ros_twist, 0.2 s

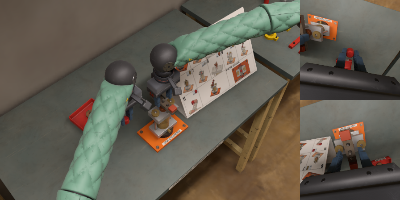R 709 -122 1063, 0 0 -100, 18 98 0, 44. L 737 45 1112, 0 1 -100, 17 99 1, 21. Base. Camera 257 503 2060, 39 -47 -79, -79 -61 -2

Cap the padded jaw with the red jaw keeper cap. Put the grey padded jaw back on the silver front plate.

right_twist: {linear: {x: -0.008, y: -0.020, z: 0.127}, angular: {x: 0.00, y: 0.00, z: 0.00}}
right_gripper: {position: 0.044}
left_twist: {linear: {x: -0.001, y: -0.004, z: 0.002}, angular: {x: 0.00, y: 0.00, z: 0.00}}
left_gripper: {position: 0.000}
cmd_vel: {linear: {x: 0.000, y: 0.000}, angular: {z: 0.00}}
